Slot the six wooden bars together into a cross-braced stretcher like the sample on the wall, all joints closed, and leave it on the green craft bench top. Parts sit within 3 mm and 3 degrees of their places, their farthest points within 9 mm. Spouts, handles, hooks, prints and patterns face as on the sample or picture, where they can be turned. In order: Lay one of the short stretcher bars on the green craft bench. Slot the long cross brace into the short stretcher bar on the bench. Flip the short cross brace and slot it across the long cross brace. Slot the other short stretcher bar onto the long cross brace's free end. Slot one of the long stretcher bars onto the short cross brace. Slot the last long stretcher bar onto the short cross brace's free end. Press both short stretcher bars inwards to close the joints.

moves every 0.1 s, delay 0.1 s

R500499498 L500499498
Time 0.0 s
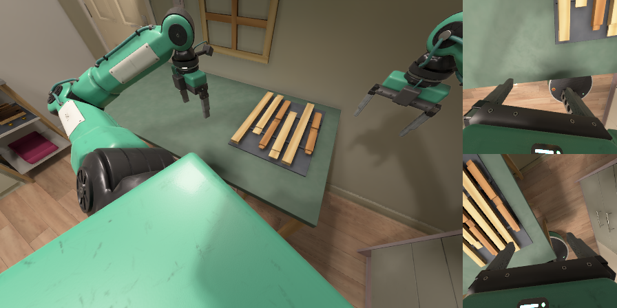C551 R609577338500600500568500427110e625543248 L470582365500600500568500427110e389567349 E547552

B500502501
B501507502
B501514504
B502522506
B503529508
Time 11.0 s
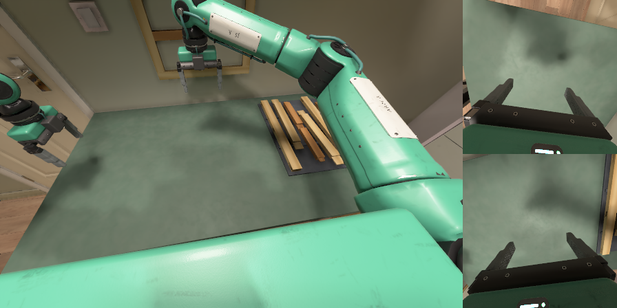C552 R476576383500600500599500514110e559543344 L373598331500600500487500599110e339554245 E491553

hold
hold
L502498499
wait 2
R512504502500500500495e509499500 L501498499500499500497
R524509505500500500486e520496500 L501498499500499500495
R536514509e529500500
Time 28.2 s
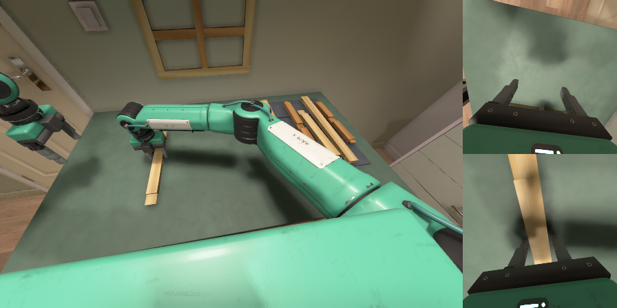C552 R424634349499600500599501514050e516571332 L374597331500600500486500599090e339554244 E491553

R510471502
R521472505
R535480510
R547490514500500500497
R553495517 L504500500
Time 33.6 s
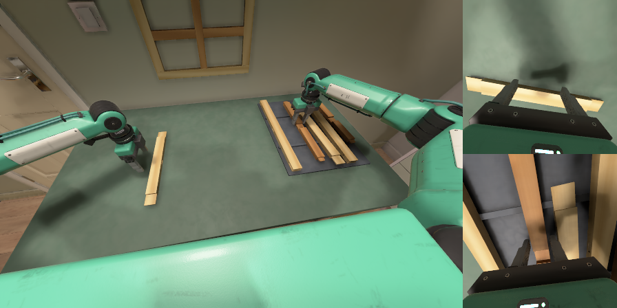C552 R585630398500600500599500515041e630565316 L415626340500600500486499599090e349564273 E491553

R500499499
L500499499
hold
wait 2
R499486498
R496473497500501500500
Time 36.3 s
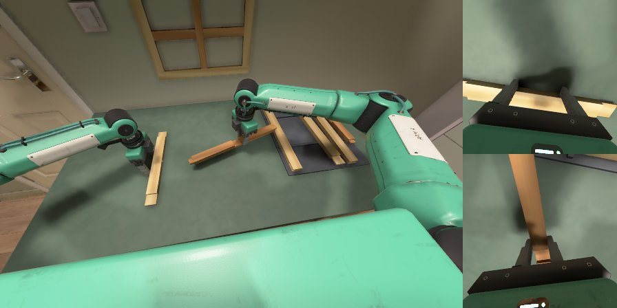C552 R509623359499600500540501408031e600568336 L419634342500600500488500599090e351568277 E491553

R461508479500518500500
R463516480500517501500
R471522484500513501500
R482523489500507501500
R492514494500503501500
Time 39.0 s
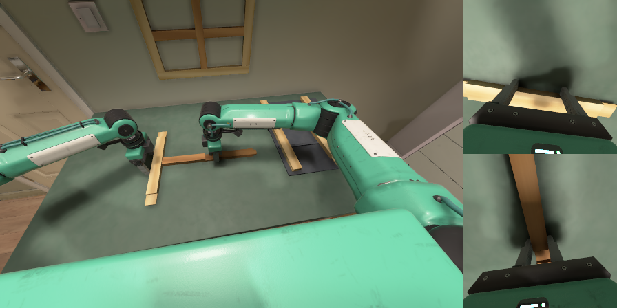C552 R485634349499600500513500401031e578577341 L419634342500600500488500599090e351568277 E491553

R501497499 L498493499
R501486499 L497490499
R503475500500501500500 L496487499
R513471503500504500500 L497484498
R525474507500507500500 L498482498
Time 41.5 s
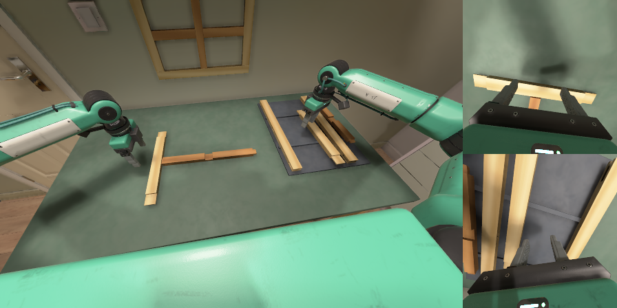C552 R591616382500600500415500447044e642562303 L415619341500600500488500599090e349562275 E491553

R550496515500515500500
R550496515500515499500
R549496515501515499500
R545496514501514499500
R534496510501511499500
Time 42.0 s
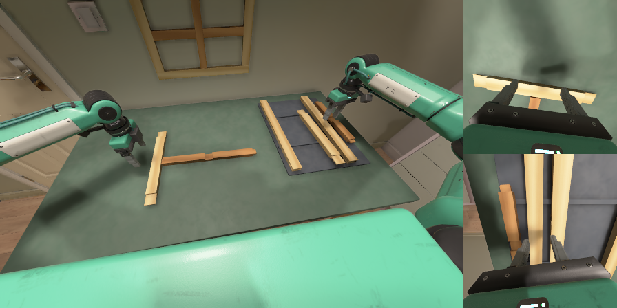C552 R618614390500600500404500473044e644562300 L415619341500600500488500599090e349562275 E491553

R521497506500507499500
R509498502
hold
R499498499501500500500
hold
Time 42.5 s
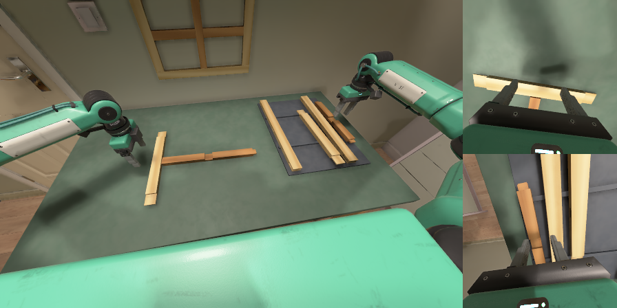C552 R626614393500600499402500481044e644561301 L415619341500600500488500599090e349562275 E491553

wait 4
R499499499
hold
hold
R504509501e497501505
R509519503e496503506
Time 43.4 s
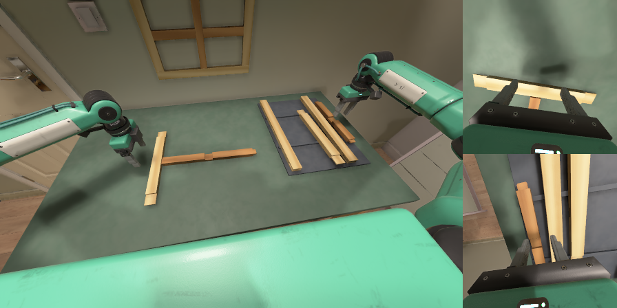C552 R626614393500600500402500481044e643562301 L415619341500600500488500599090e349561275 E491553

R510521504
R508518503500499500500
R504516500
R501514499
R500513499
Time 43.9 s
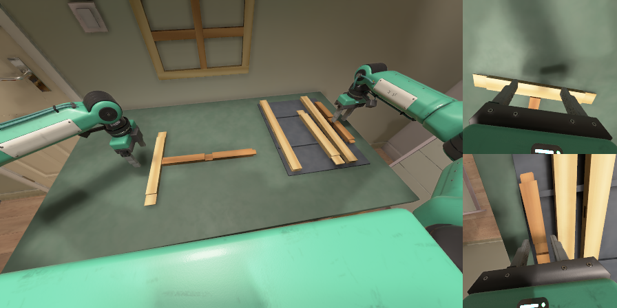C552 R630626395500600499402500481044e642565302 L415619341500600500488500599090e349562275 E491553

R499513499
R499507499
hold
hold
R499499499500500500460
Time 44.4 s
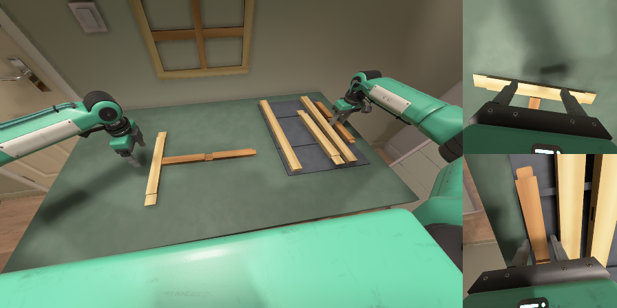C552 R630630395500600500402500481044e642566302 L415619341500600500488500599090e349562275 E491553

R500499499500500500460
R500499499500500500462
hold
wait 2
R499486499 L504497500501505495497
R497473498 L508495502502510490496
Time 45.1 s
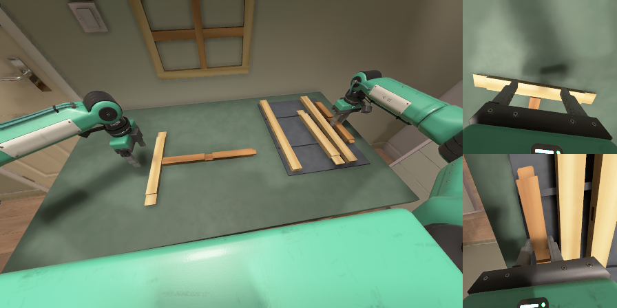C552 R630630395500600499402500481031e642566302 L415619341501600500489500599090e348562274 E491553

R489466495500500503500 L509494503503512487500
R478469491499501506500 L509493503504513487500
R464478487499501510500 L509492504505513487500
R452486483498501514500 L509493504505512487496
R447490480498500515500 L509493504506512487500
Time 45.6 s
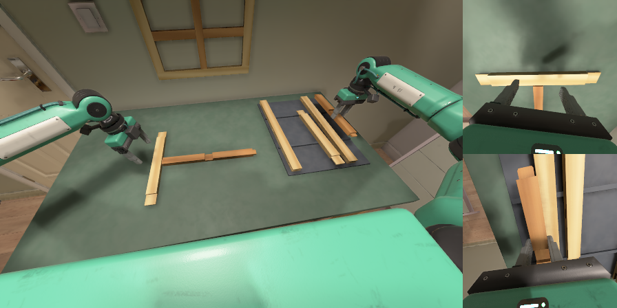C552 R619616391489599499402489482031e644563299 L421616344524597503512494599082e346564269 E491553

R446490480498500516500 L509493504507512487500
R446491479498501516500e503500496 L509493503507512488500
R446490479497501516500 L510492504507512488495
R446489480497501516500 L509492504508512488500
R446490480497501516500 L509491504509511488500
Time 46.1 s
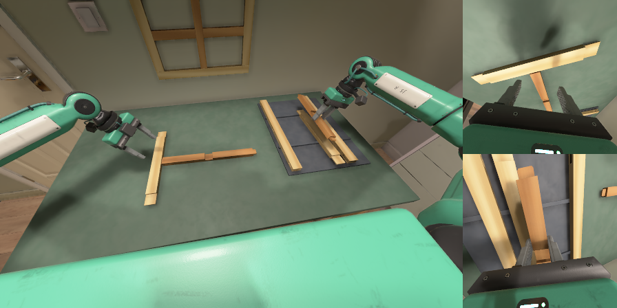C552 R590610381462592495409461484031e646563296 L426612346547588506531477592077e345567266 E491553

R446490480498501516500 L509492503509511488500
R446490480498500516500 L509492503510510488496
R446489480498500516500 L509492503510510488500
R446489480497501516500 L509491503510510488500e500505498
R446489480497501516500 L510491504511509488500e501507499
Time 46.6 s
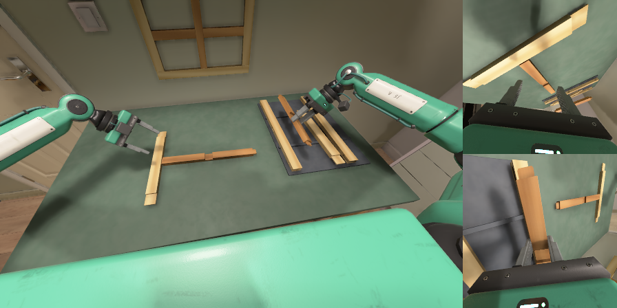C552 R561605371437577492424437486031e646567296 L431608348567574508541454579073e345570263 E491553

R447489480498500516500 L510491504512508488496
R447489480498500515500 L510491503512508488500
R448489481497501515500 L510490503512508489500
R448489480497501516500e491511510 L510490503513508489500
R448489480498501516500 L510490503513507489495
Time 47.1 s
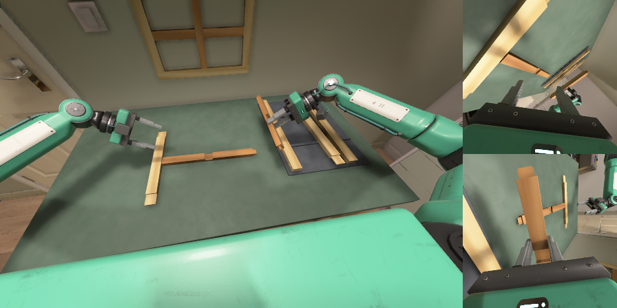C552 R533600361418556489444418491031e643573300 L437603350583555510539430560069e346577262 E491553

R448488480498501516500 L510490503513506488500
R448488480497500516500 L511489503514505488500
R449488480497500515500 L512489503514505489500
R449488480498500515500 L513489503514505489496
R450488481498501515500 L514488503514504489500
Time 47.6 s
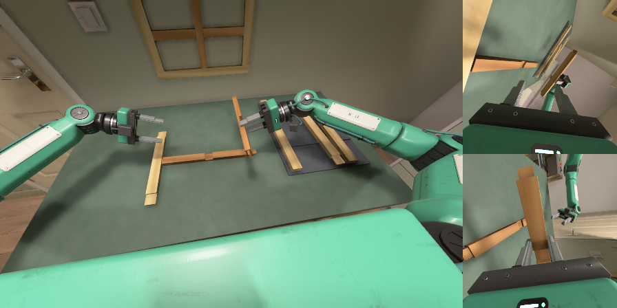C552 R505594351406531488470405495031e634583308 L442597352594532511526411536060e348585263 E491553

R450488480497501515500 L516487503514503489500
R452488481497500515500 L519485503515502489500
R456489482498500514500 L521484502515502489496
R468492487499500510500 L521484502514501489500
R481494491499500507500 L519485502512501490500e518528507
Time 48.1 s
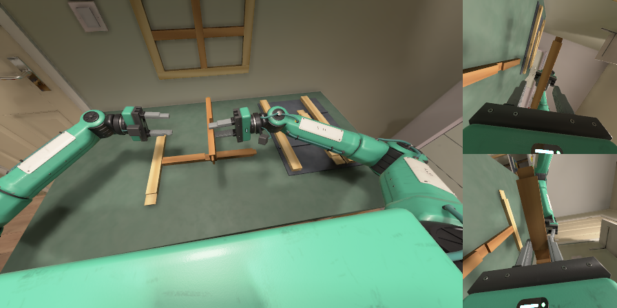C552 R479588341401504487496400500031e619598314 L452590354599508512507401510056e354597265 E491553

R492497495 L512491500508500494500e514521505
L505497499
L501499499
hold
hold
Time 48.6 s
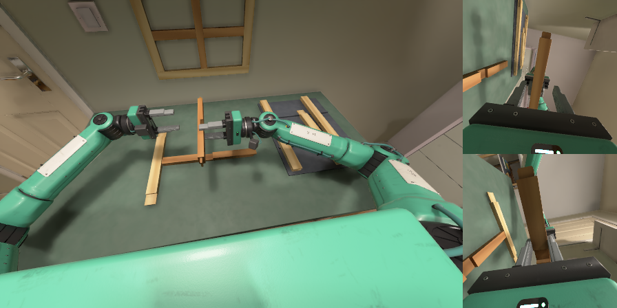C552 R476587340401500487500400500031e617600315 L456587355599499512499400500056e358602266 E491553

hold
hold
R502499499 L501499499
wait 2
L501499499
hold
L503499499
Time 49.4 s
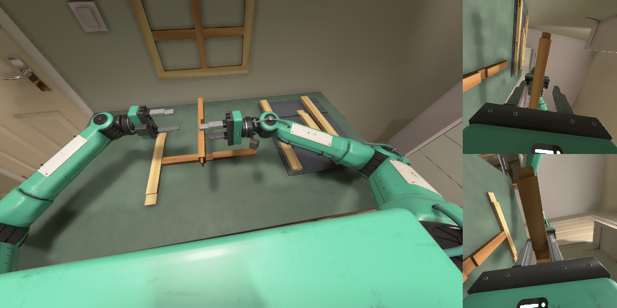C552 R476587340401500487500400500031e617600314 L456587355599499512499400500056e358602266 E491553

L512499499500501500500
L524499499
L534500499
L538500499500501500497
L533500500
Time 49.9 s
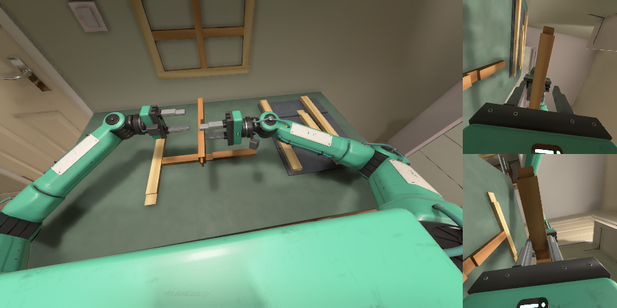C552 R476588340401500487500400500031e617600314 L469588354599499511499400501053e363605272 E491553

L526499501500500500497e510501515
L521499501
L518499501
L510499500
hold
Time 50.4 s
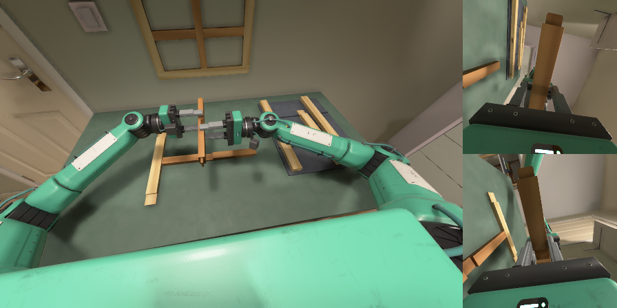C552 R476588340401500487500400500031e617600314 L480588355599499511499400501050e367606278 E491553

hold
L500500499500500500460
L501500499500500500460
L501499499500500500460
L500499499500500500490
L500499499500500500490
